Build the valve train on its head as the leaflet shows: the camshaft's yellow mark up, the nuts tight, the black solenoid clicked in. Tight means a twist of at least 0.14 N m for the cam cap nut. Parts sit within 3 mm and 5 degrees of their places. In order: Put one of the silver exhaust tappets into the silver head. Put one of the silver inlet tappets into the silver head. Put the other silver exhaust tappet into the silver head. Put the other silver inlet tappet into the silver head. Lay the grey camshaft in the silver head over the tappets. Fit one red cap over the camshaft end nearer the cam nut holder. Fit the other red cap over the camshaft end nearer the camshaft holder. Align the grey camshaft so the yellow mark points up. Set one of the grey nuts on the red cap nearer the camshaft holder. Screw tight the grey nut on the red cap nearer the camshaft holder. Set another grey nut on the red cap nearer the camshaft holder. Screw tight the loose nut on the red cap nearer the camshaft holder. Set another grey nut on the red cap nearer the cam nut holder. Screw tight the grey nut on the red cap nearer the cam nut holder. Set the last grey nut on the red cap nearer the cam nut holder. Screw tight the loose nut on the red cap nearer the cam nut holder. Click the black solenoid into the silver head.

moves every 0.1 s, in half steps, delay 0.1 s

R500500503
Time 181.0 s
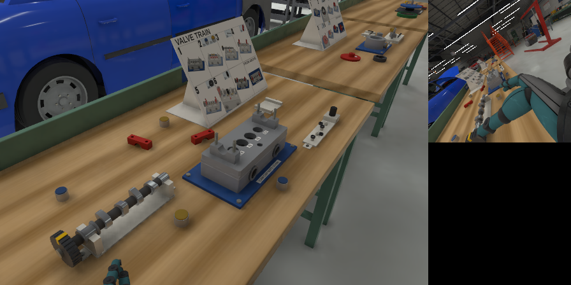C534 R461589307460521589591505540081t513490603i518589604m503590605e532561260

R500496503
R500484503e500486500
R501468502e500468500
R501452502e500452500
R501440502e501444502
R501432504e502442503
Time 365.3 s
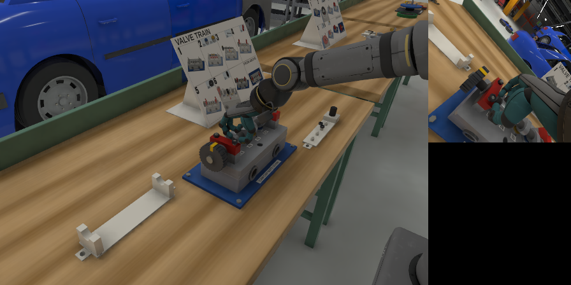C534 R517602406500600499420500560008t514525590i515554592m506536563e592528341

R471500469t502500500
R491500460
R516500457t507503499
R526500481t506504498
R530500511t501501499
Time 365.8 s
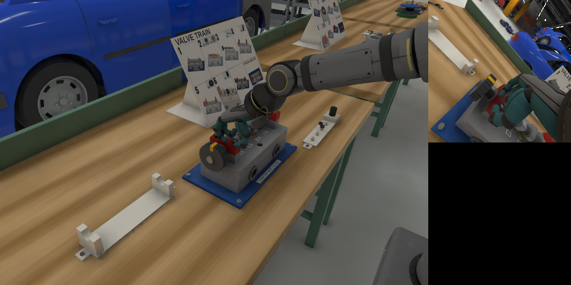C534 R515602400500600500420500560009t514523591i515554592m506536563e593527339

R529500526
R529500531
R508500539i500499499
R480500541i500497499
R467500519
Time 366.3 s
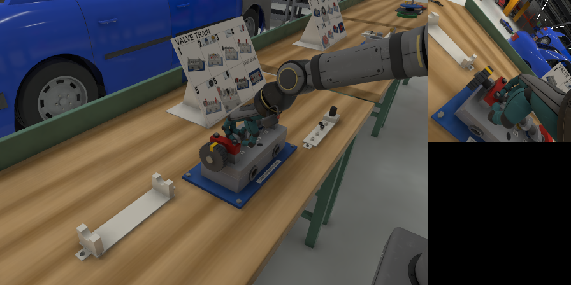C534 R520602403500600500420500560009t515525590i514555592m506536563e595527340

R470502492
R473500475
R471500469
R489500461
R515500460t505504499
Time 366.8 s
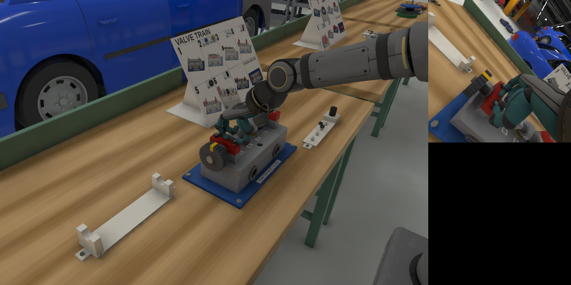C534 R515602404500600499420500560011t511521592i515554592m506536563e591528340

R530500483t503504499
R530500511t500501500
R529500526
R529500531
R508500536
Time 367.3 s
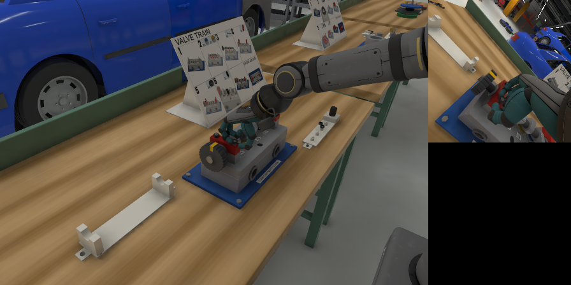C534 R518602401500600500420500560009t515525591i514556592m506536563e595527339

R479500540e459516512
R465500520
R470500492
R473498475
R471500469
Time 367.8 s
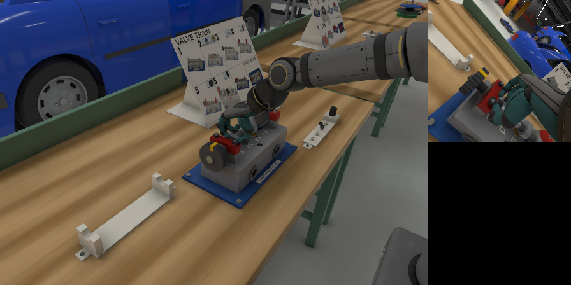C534 R516602406500600500420500560009t513523591i515554592m506536563e591528340

R490500463t504502499
R515500460t505504498
R530500483t503504498
R531500510t501501499
R529500526
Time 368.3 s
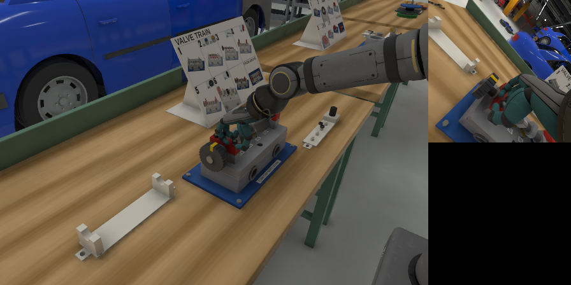C534 R516602399500600500420500560008t515525590i515554592m506536563e594527338

R528500532t499499500
R508500539
R479500540
R467500519
R470500492
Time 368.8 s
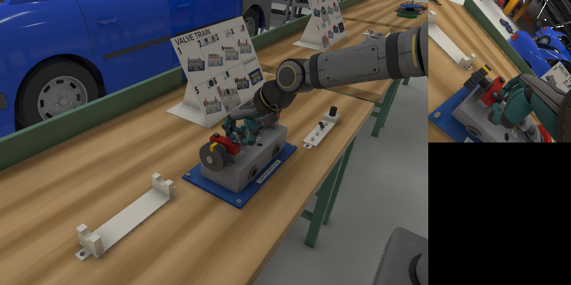C534 R519602405500600500420500560009t515524590i514555592m506536563e593528340

R473500475
R470500472t502501500
R486500480
R509500491t506503499
R518500502t505505498
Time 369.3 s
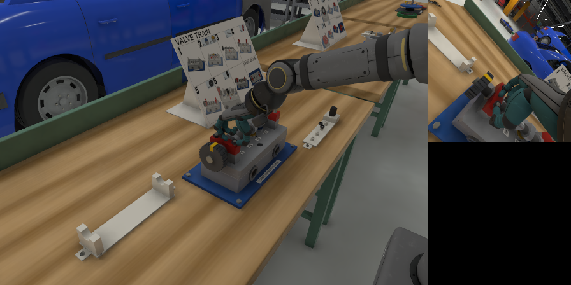C534 R514602403500600499420500560012t512521592i515554592m506536563e590528339

Rt503504498
hold
Rt500502499
Rt499501499
hold
Rt498500500
Rt498499500
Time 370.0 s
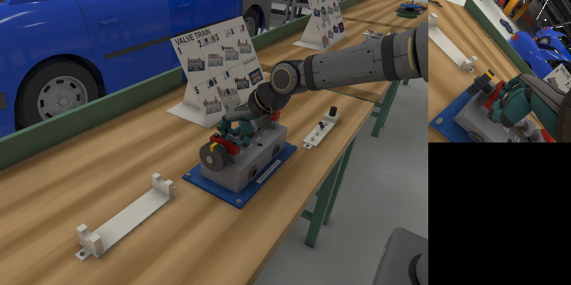C534 R516602403500600500420500560007t516526590i515554592m506536563e593528339

R501500492
R506500474
R507500473t499499501
R509500496
R516500518
R528500529
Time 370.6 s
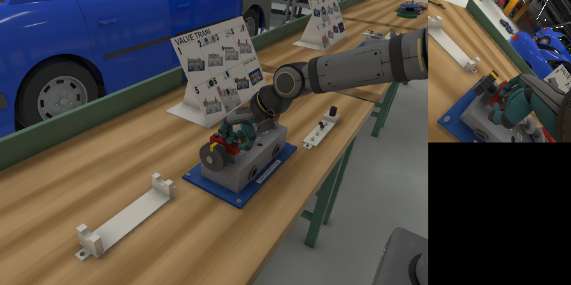C534 R517602399500600500420500560009t514525590i514556592m506536563e595527338

R519500533
R492500540
R468500530i501496499
R467500506i500499500
R473500483
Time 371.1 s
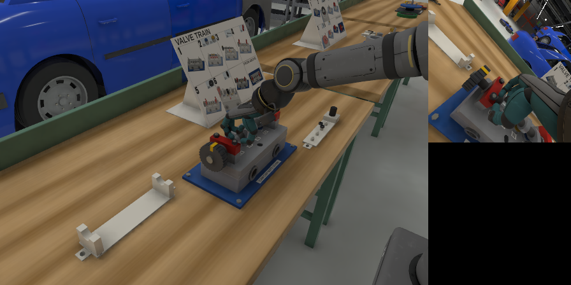C534 R518602406500600500420500560008t514524591i515554592m506536563e592528340

R470498472t501501500i500501500
R478500466
R504500458t506502499
R521502468t507504498
R530500498
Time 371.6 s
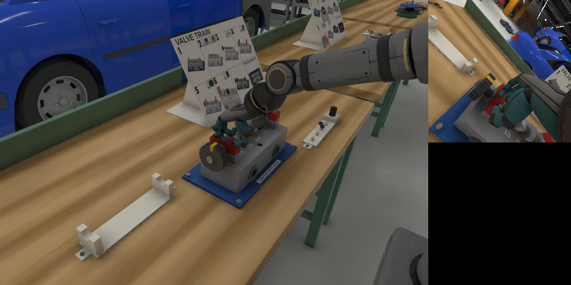C534 R514602401500600500420500560010t513523592i515554592m506536563e591528338

R528500519t500501500
R531500529t499500500
R522500534
R493500542i500497499
R471500531i500496499
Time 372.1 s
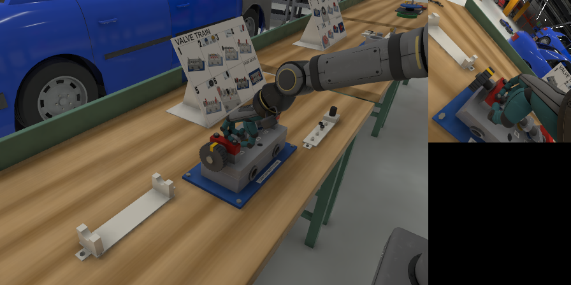C534 R519602403500600500420500560009t515525591i515557592m506536563e595527339

R466500504i500499500
R473500483
R470498472e484504484
R479500464
R503502453t507501499
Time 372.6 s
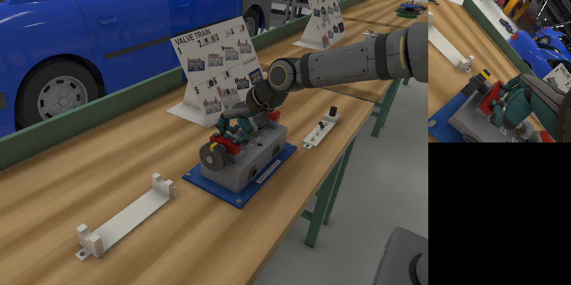C534 R515602405500600500420500560009t509523591i515554592m506536563e590528340

R520502459t509503499
R524502493t508503498
R527500520t501501500
R531500529
R523500535
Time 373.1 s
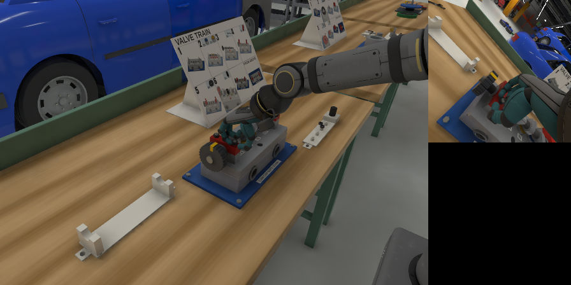C534 R517602400500600500420500560008t516525590i515555592m506536563e594527337

R496500542t499499500i500497499
R471500531
R466500504
R473500483
R469500473
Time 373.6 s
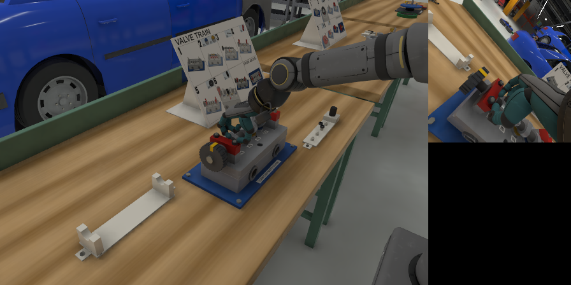C534 R516602406500600500420500560010t514523591i515554592m506536563e590529339

R478500466t503502499
R503500456
R521500468t506505498
R530500498
R530500521t500501500
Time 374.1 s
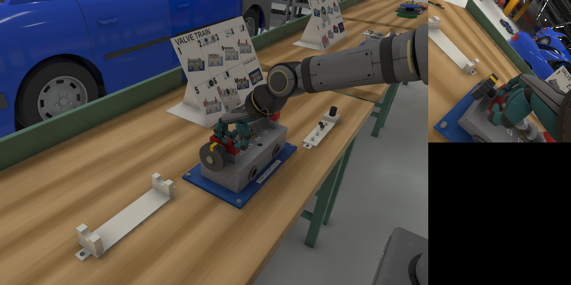C534 R515602399500600500420500560008t515524590i515554592m506536563e593527337

R530500528t499499500
R522502534
R493500542
R471500531
R466500504
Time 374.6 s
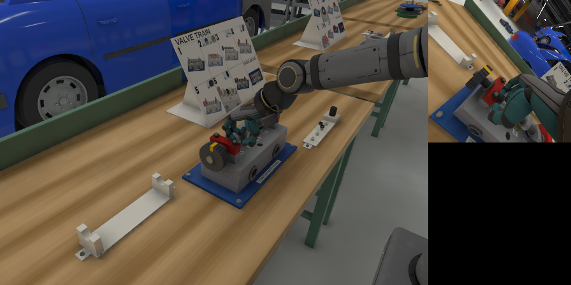C534 R519602404500600500420500560008t515524590i515555592m506536563e593527339

R473500483
R470500472
R477500465
R503502453t507501500
R521502458t511501500
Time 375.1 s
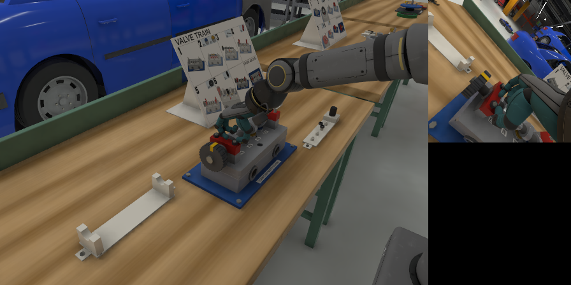C534 R515601404500600500420500560009t506524591i515554592m506536563e589529339

R521502485t513502499
R527500517t503501500
R531500529t499500500
R522500538i499500500
R497500547
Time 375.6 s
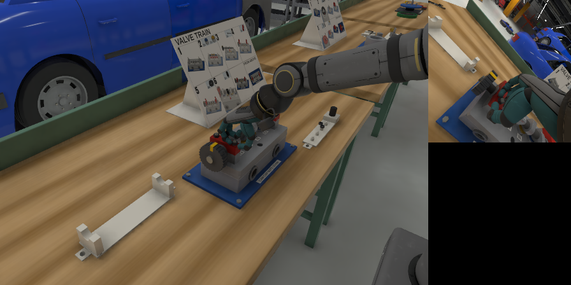C534 R517602401500600500420500560009t516525591i515556592m506536563e594527337

R472500533
R466500504
R473500483
R470500472
R477500475
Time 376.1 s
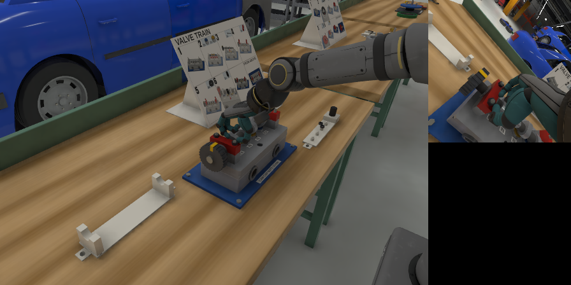C534 R516602406500600500420500560009t511524591i515554592m506536563e590529339

R499500481t507501499
R512500486t509502499
R513500491t511502498
Rt509503498
hold
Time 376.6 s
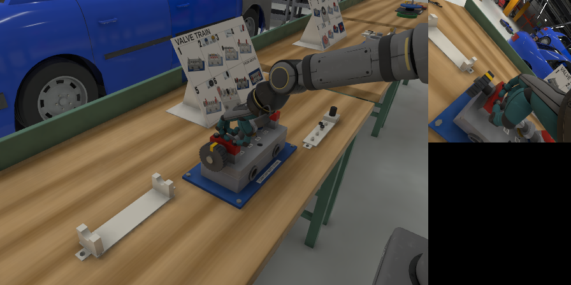C534 R516602402500600500420500560009t514524590i515554592m506536563e591528338

R503500500t499500501
hold
Rt496499501
hold
Rt499498500i500501500
